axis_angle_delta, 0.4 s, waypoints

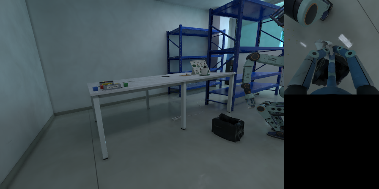R 211 262 400, -34 -8 -94, -16 99 -3, 3, tips 0 -8 149, 8 6 148, -8 6 148. Base. Camera -283 2129 947, 84 -50 -22, -52 -85 -7

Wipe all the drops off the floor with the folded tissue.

position: 0.0 0.0 0.0; gripper: 0.0; thumb: 0.0 0.9 -0.4; index: -0.6 -0.5 -0.4; middle: 0.8 -0.5 -0.4
base: 0.0 0.0 0.0
